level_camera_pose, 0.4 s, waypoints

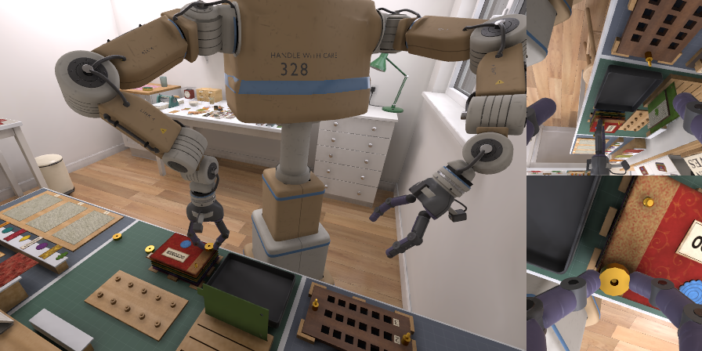R -142 495 509, 0 100 0, -100 0 4, 19, tips 0 -18 146, 0 18 146. L 267 365 418, -57 82 5, -9 0 -100, 95, tips 0 56 146, 0 -55 147. Base. Camera 560, 1 48 88, 100 -1 0
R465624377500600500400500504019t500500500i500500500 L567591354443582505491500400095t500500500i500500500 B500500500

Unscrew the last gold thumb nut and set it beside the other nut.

R465623377500600500431500428004t500511496i500484494
